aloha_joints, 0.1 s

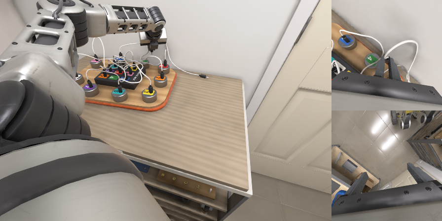R joints -6 116 27 105 -60 101 -154, 343 -381 292, 0 0 -100, 0 100 0, 110. L joints 109 67 -121 66 61 -60 -109, 530 660 141, 34 61 -72, 87 -49 0, 12. Torso joints 347. Base. Head 49 44. Camera 94 62 424, 48 55 -69, 75 -66 0
[1.905, 1.178, -2.119, 1.145, 1.060, -1.043, -1.908, 0.11, -0.110, 2.018, 0.479, 1.830, -1.040, 1.767, -2.694, 1.00, 0.347, 0.000, 0.000, 0.000, 0.851, 0.759]

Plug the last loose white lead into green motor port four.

[1.863, 1.188, -2.129, 1.170, 1.011, -1.008, -1.845, 0.00, -0.110, 2.017, 0.479, 1.830, -1.040, 1.767, -2.694, 1.00, 0.347, 0.000, 0.000, 0.000, 0.849, 0.759]
